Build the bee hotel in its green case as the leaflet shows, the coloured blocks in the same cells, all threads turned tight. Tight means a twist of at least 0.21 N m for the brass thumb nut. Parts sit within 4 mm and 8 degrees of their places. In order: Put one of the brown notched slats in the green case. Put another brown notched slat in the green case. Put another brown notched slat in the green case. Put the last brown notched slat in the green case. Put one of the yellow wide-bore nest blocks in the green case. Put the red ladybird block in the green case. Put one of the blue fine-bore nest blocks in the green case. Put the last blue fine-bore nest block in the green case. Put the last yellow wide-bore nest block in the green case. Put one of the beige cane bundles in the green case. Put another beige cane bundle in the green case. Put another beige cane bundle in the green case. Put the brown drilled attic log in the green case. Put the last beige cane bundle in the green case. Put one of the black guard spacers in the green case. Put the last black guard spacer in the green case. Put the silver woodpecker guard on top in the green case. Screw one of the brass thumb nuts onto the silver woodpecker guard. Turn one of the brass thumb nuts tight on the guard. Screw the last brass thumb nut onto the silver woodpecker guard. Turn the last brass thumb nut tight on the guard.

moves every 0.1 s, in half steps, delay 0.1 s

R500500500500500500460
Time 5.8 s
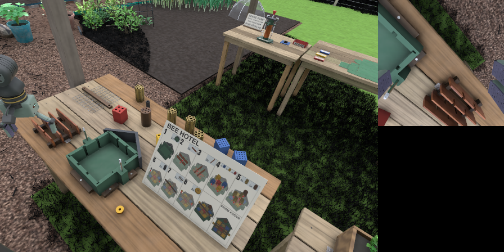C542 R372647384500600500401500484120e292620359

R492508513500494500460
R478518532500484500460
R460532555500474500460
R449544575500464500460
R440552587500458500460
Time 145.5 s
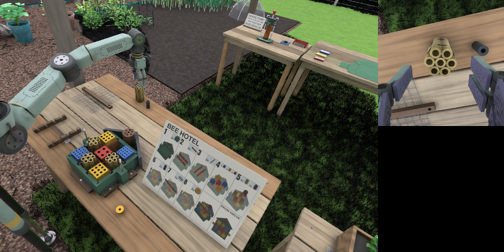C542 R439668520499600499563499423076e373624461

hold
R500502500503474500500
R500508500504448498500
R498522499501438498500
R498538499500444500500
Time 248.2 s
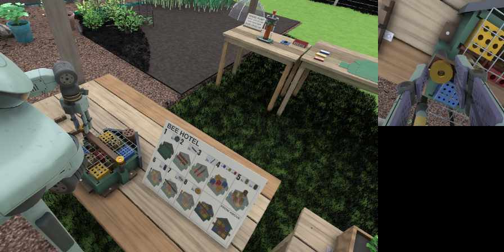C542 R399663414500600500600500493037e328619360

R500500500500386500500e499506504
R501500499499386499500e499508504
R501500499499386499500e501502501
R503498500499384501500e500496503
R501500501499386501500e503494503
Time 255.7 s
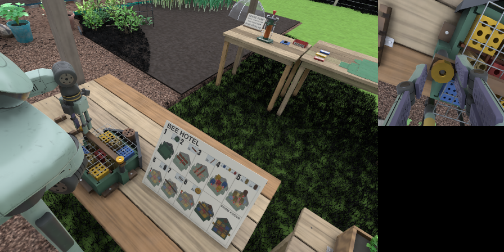C542 R398664414500600500598500482038e328619360

R501500499500386500500e500498500
R501500499500384500500e500500500
R501500499500384500500e501500501
R500500500500384500500e503496500
R500500500500384500500e501498501
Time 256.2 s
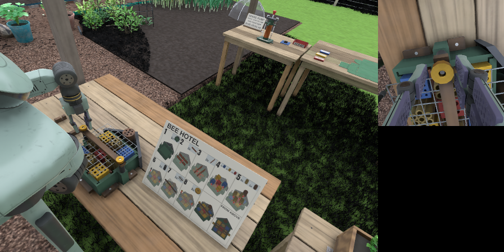C542 R399664414500600500559500580038e328619360

R501500499499384499500e503496500
R503500500499386499500e501498501
R501500501500404500500e503494500
R501500501500444500500
R500500500500480500500
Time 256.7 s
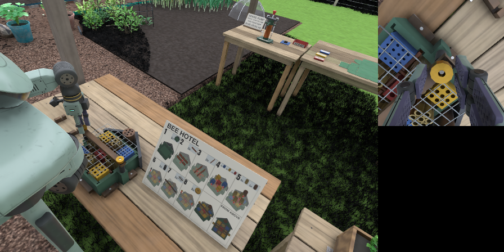C542 R399664414500600500481500598038e328619360

hold
hold
R500500500500500500484
hold
hold
hold
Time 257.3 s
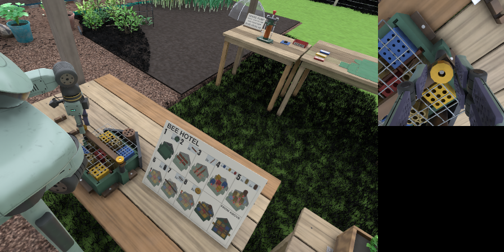C542 R399664414500600500477500597031e328618359

hold
hold
R500500497500518500493
R499500499499560501504e497508506
R499500499499596501500
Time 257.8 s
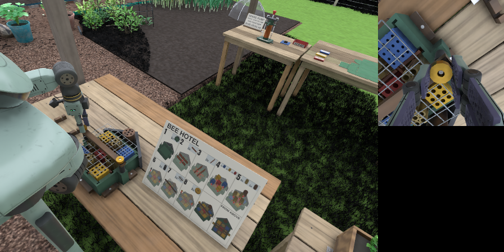C542 R399664414500600500481500598027e328619360

R499500499500610500500e495520511
R497500497500616500500e499502499
R497500497500614500500e501492493
R496500499500616500500e501502499
R496500499500616500500e500506500
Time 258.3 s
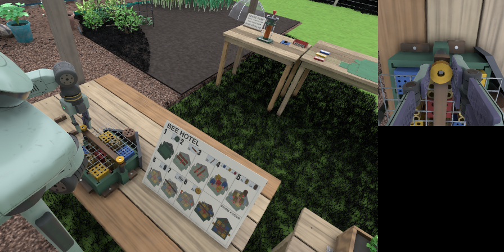C542 R399664414500600500568500574027e327621361

R496500499500614500500e501500499
R494500500500616500500e501498499
R496500502501614501500e499502499
R496500502501614501500e500504503
R496500502500612503500e500500503
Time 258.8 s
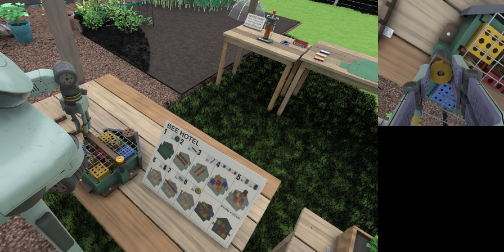C542 R399664414500600500598500480027e327622361

R496500502499616501500e501496501
R497500503500616500500e500500500
R497500503500618500500e500502503
R497500503501614501500e501498501
R497500503501616501500e501496499
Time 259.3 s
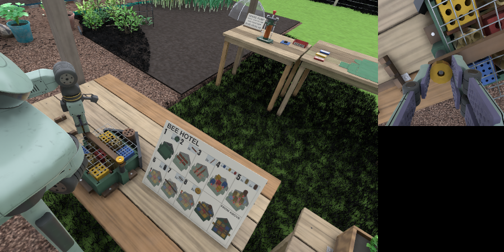C542 R399664414500600500536499407027e327622362

R499500504501614501500e500500503
R499500504501614501500e499504504
R500500503500614500500e500498500
R500500503500612500500e501496499
R500500503500614500500e500500503
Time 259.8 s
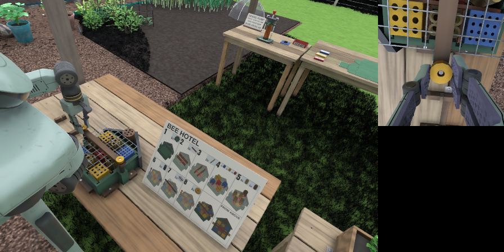C542 R399664414500600499439499421027e327622363

R500500503500616500500e499504504
R501500501500616500500e500498500
R501500501501616499500e501496496
R501500501501614499500e497512506
R500500500500612500500e492538523
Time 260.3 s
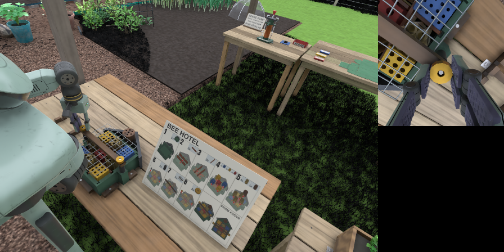C542 R399664414500600499401500511027e327622363

R500500500500598500500
R500500500500556500500
hold
hold
R500500500500500500510
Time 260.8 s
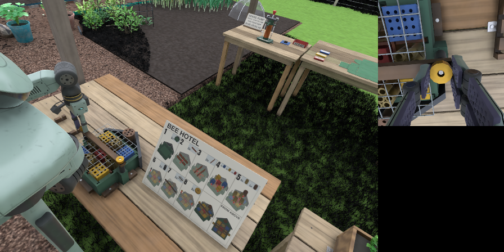C542 R399664414499600500427500569027e326630368

hold
hold
hold
R501500499500496500500
R503500500500464500500e500476483
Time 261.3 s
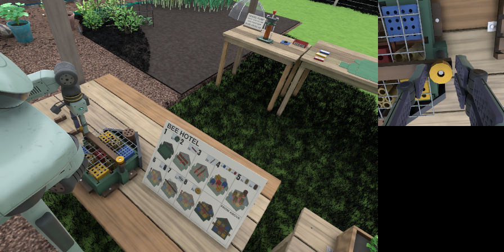C542 R399664414499600500427500569037e326630368

R501500501500422500500
R499500501500394500500e510432455
R499500501501386499500e510444460
R499498501501386499500e505476480
R499500501500384500500e501494496
